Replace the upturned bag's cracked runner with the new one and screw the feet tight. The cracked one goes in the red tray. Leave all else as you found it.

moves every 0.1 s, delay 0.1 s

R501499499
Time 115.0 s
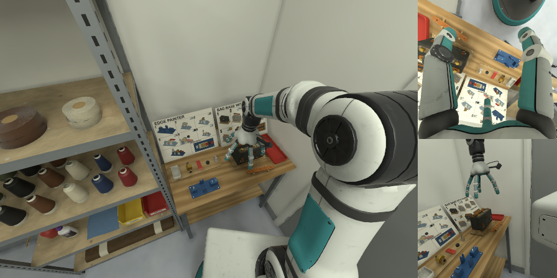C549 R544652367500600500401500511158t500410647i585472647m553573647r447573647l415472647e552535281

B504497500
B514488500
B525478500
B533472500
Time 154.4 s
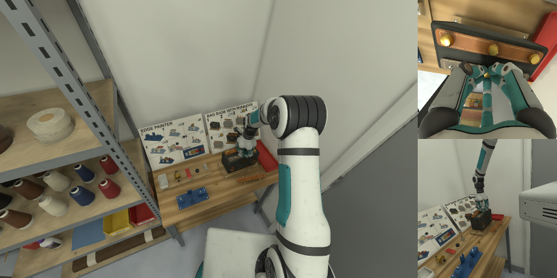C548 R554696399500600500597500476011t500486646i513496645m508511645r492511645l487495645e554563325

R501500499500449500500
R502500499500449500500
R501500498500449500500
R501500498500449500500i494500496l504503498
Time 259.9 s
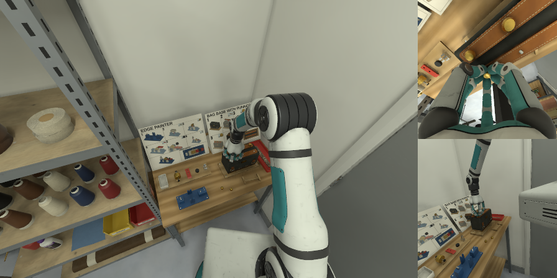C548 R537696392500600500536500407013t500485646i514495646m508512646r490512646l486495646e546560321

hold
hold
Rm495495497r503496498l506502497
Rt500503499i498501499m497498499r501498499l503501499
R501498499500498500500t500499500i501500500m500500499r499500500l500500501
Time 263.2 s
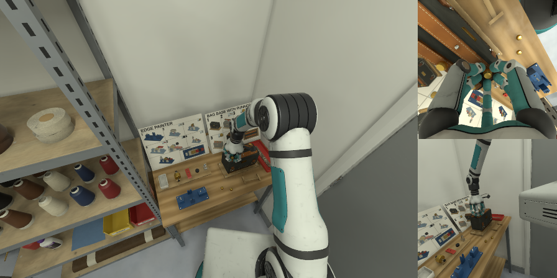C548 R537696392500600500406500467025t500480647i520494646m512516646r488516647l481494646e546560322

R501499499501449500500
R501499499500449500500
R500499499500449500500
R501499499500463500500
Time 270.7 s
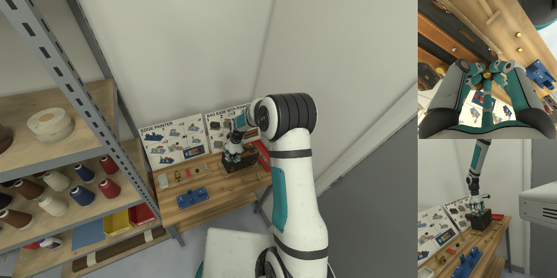C548 R537696392500600500404500474025t500480646i519494646m512516646r488517647l481494646e546560322

R501499499500449500500
R501499499500449500500
R501499499500449500500
R501499499500456500500
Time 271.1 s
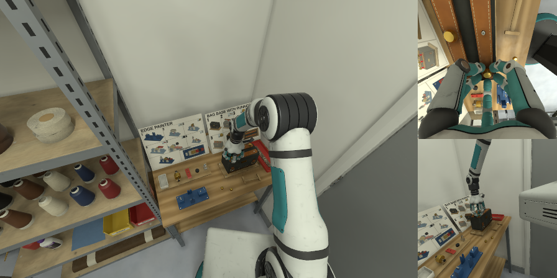C548 R537696392500600500449500414025t500480646i519494646m512516646r488517647l481494646e546560321

R501499499500475500500
hold
hold
Rr500499500
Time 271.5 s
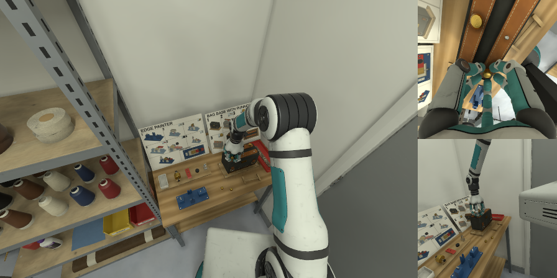C548 R537696392500600500488500401025t500480646i519494646m512516646r488517647l481494646e546560322

Rt500504500i496501500m497497500r502496500l503501501
R501500499500501500500m497496500r503496500
R501500499500505500500t500505500i495501500m497496500r503496500l504502500
R501499499501522500500t500501500i498501499m499498499r502498499l503501499
R501498498501540500500t500504498i494502497m496495497r504494496l507502496
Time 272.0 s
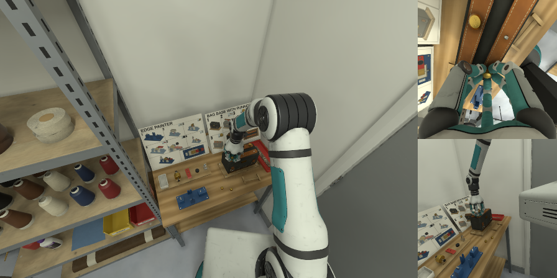C548 R537696392500600500485500401017t500484646i516495647m510513647r490514647l483495647e546560322

R500499499500548500500i494502496m496495496l507502496
R501499499500549500500t500505498i494502497m496495497r504493496l508502496
R501499499500550500500r503494497
R501499499500550500500t500504498
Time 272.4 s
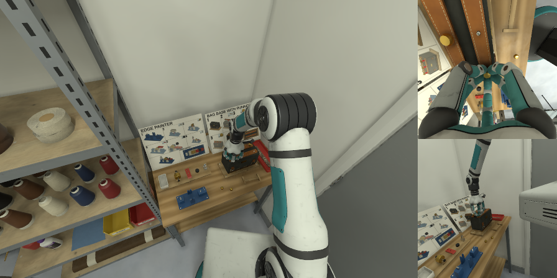C548 R537696392500600500427500432013t500485646i513495645m509511645r492512646l485496646e546560322

R501499499500550500500
R501499499500550500500
R501499499500550500500l506500497
R501499499501550500500
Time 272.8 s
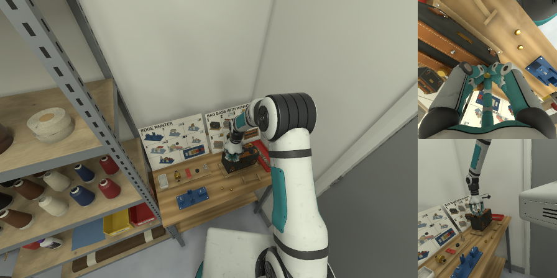C548 R537696392500600500400500501013t500485646i513495645m509511645r492512646l486496646e546560322

R501499499501549500500
R501499499500549500500
R501499499500550501500
R501499499500550501500
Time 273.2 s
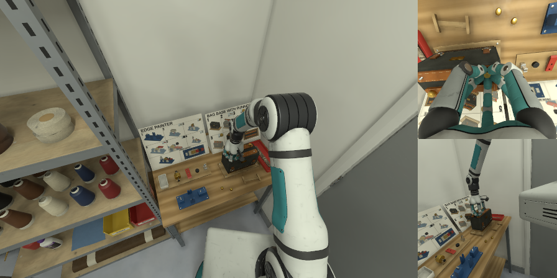C548 R537696392500600500427500569012t500485646i513495645m509511645r492512646l486496646e546560322

R502499498500550500500
R501499498500550500500
R501499498500550500500
R501499499500550500500i495504497m495497497r501494497
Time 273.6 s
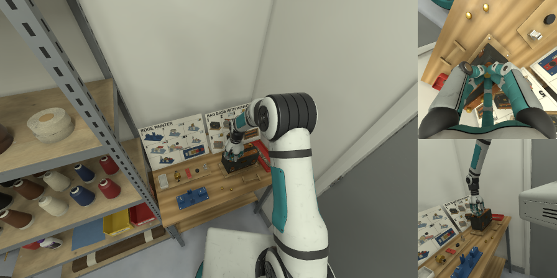C548 R537696392500600500494500600012t500486646i513495645m509510645r493512646l486496645e546560321

R501500499500549500500r500493497l505499498
R501500498500549500500r500494498
R501500498500545500500
R501500499500539500500
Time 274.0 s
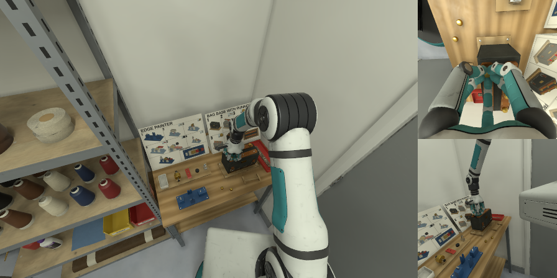C548 R537696392500600500564500577011t500486645i512495645m509510645r493511645l487496645e546560322

R501501498500533500500
R501501498500527500500
R501501498500516500500
R501501498500506501500
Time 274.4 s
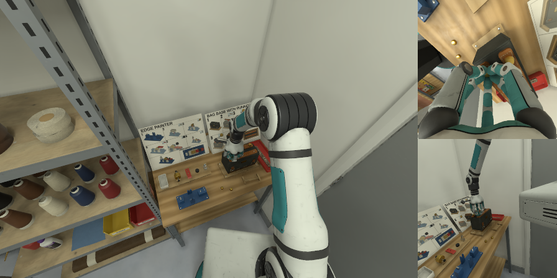C548 R537696392500600500593500536010t500486645i512495645m508509644r493511645l488496645e546560322

hold
Ri496505498m496499499l504498499
Ri497504498m497499499r500496499l503499499
R501500498t500501500i499501500m499500500r500499500l501500500
R501498498t500499500i500499500m500500499r500500499l500500499
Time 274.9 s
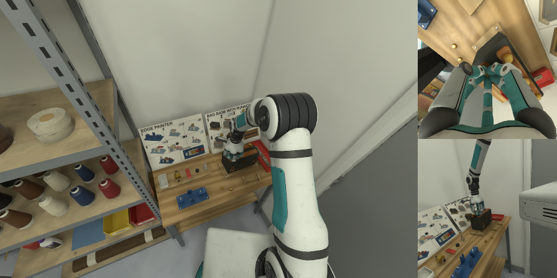C548 R537695392500600500595500531010t500487645i512495645m508509645r493511645l488496645e546560321

R501491498500499500500i501499500m500501500r499500500l499500500
R500483497500495500500t500499500m501501500r499501500
R497481490500482500500t500496500i504499500m502503501r497504501l496499501
R493485482500469500500t500494501i507499501m504506501r495506501l493498501
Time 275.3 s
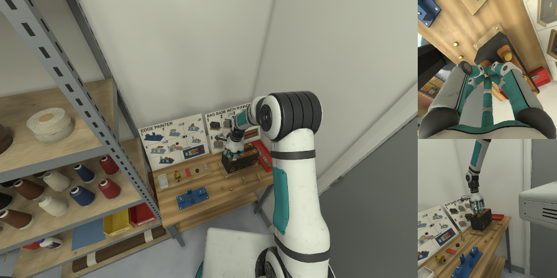C548 R536691391500600500593500537012t500485645i513494645m509510645r493512645l487496645e546558319

R490490478501460500500t500494501i507499501m503506501
R489495476500457500500m502505501l495498501
R490498475500456500500m501503501
R490499475500456500500
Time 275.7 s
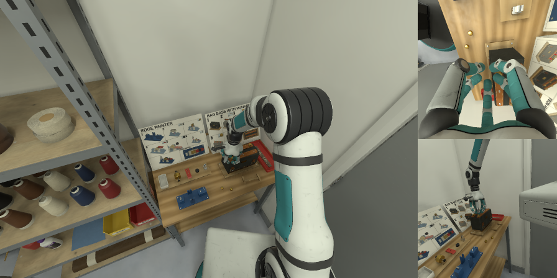C548 R532688382500600500556500583025t500479646i520493646m512516646r488517646l480494646e545552313

R490500474500455500500r499501500
R490501475500456500500
R490505476499458500500
R491510478499462500500
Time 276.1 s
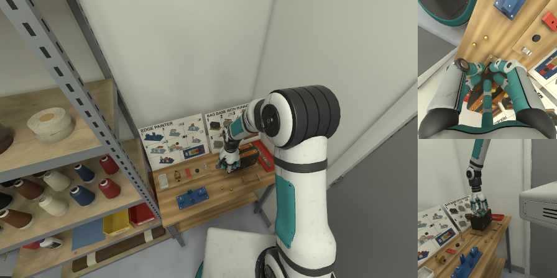C548 R527688371500600501492499600027t500479646i520493646m512517646r487518646l480493646e543548308

R493519481500475500500
R495527485500489500500
R497538492
R499546496
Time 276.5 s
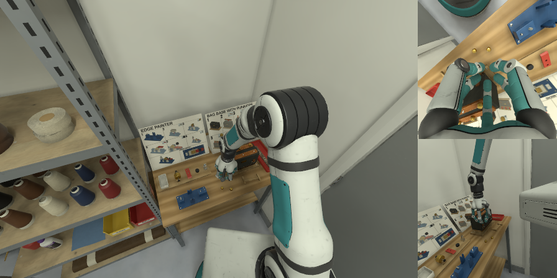C548 R524698364500600500462500592027t500479646i520493646m512517646r487518646l480493646e540549309

R501546498
R501541499
R501530499
R501519499
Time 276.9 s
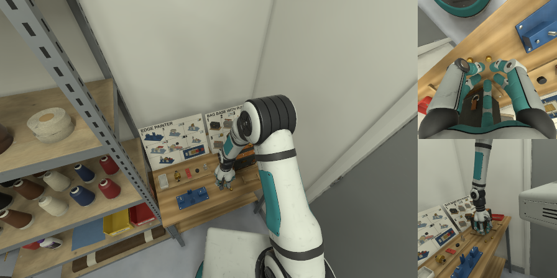C548 R524718364500600499462501592027t500479646i520493646m512517646r487518646l480493646e536562321

R501508498
R501502498
hold
hold
hold
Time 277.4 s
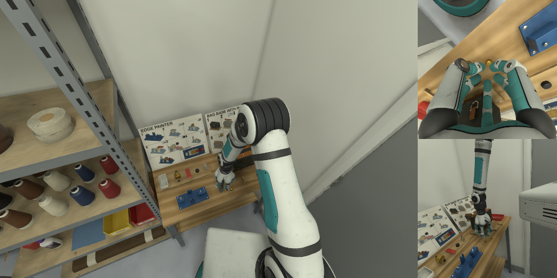C548 R524722364500600500462500592027t500479646i520493646m512517646r487518646l480493646e535566324

R499508500
R498517500
R498522499
R499522499
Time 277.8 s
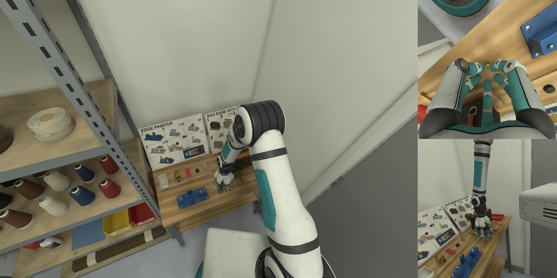C548 R523727364500600500462500592027t500479646i520493646m512517646r487518646l480493646e534569326

R500517499
R501510499
R501504498
R501501499
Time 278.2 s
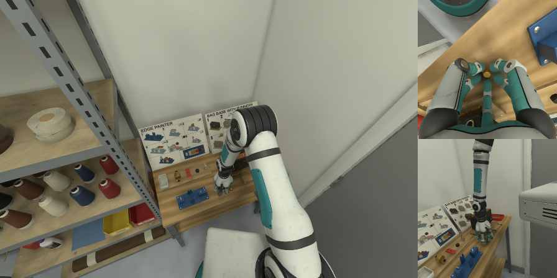C548 R523734364500600500462500592027t500479646i520493646m512517646r487518646l480493646e533575330

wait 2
Rt500501500i499500500m500499500r500499500l501500500
R501499499t500504500i496501500m498497500r502496500l504501500
hold
Rt500504500i496502500m497497500r503496500l504501500
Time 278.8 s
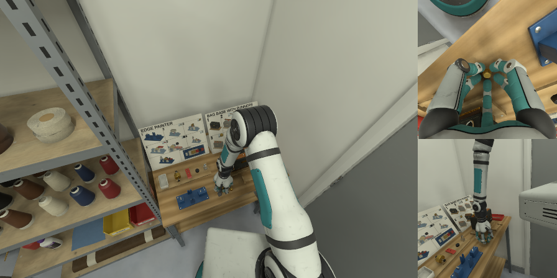C548 R523734364500600500462500592025t500480646i519493646m512516646r487517646l480494646e533575330

Rt500504500i496502500m497497500r503496500l504501500
Rt500502500i498501500m499498500r502498500l502501500
Rt500503499i495502498m497496498r503496498l505502498
Rt500505497i493502496m496494496r505494496l507502496
